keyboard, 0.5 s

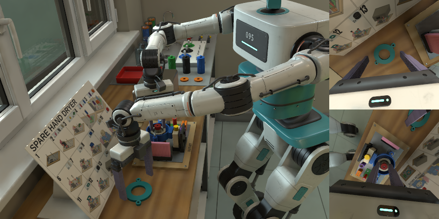R -76 658 1038, 0 100 0, -98 0 -22, 34. L -143 725 809, 1 100 0, 59 0 81, 118. Base. Camera 764, -4 50 87, 100 8 0

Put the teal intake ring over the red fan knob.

R> r1 q24
